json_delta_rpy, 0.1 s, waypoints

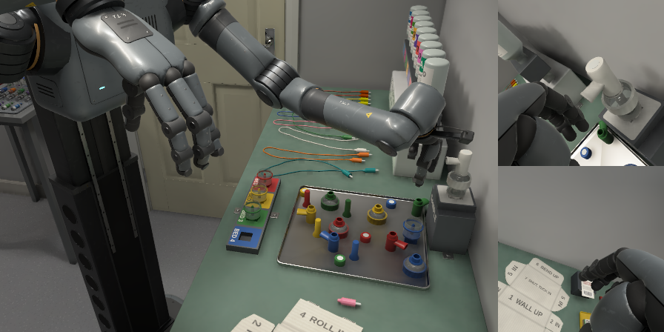R 516 -254 506, 0 0 -100, 100 0 0, 96, tips 17 -13 122, 29 106 123, 6 107 125, -18 107 121. L 651 321 196, 1 0 -100, 11 -99 0, 48, tips 17 -14 124, 26 -79 125, 6 -79 125, -13 -40 67. Base. Camera 851 -530 729, -53 66 -53, 79 61 -4

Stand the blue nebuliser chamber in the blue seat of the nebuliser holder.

{"right": {"position": {"x": 0.0, "y": 0.8, "z": 0.4}}, "left": {"position": {"x": -1.8, "y": -1.3, "z": -18.1}, "rotation": {"roll": 0.0, "pitch": 0.1, "yaw": -1.2}, "grip": 0.51, "thumb": {"thumb_x": 0.0, "thumb_y": -0.1, "thumb_z": 0.0}, "index": {"index_x": 0.5, "index_y": -0.1, "index_z": 0.0}, "ring": {"ring_x": -0.1, "ring_y": -0.2, "ring_z": -0.5}}, "base": {"forward": -0.1, "left": 0.0, "turn_left": 0.0}}
